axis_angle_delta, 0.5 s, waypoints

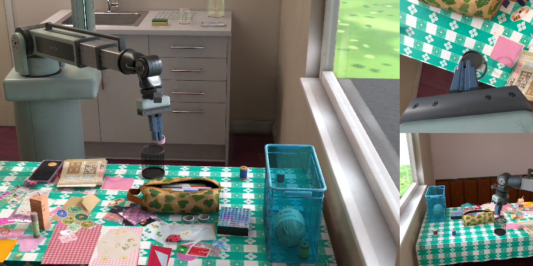R 615 448 139, 21 9 -97, 37 -93 0, 3. Camera 2239 443 828, -92 8 -39, 8 100 0

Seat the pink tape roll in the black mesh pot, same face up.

position: -0.4 -1.5 -0.6; rotation: -0.34 0.94 0.00 1.0; gripper: 0.5
